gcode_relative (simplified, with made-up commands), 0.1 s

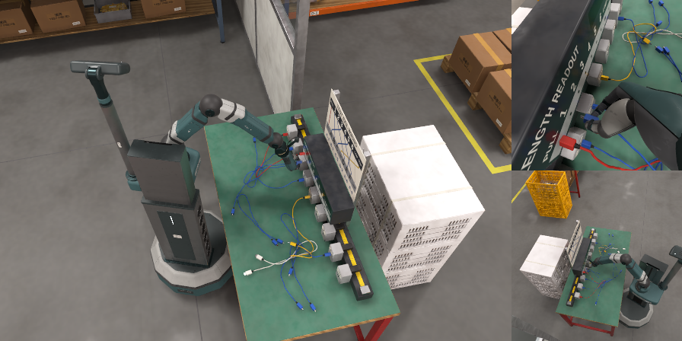R 170 -604 153, 65 -36 -67, -76 -24 -60, 1, tips 17 36 124, 16 59 126, 6 45 61. Base. Camera -1195 -645 1874, 59 11 -80, 16 -99 -2

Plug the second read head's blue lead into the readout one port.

G91 G1 X0.0 Y0.0 Z0.0 A0.0 B0.0 C0.0 S0.0
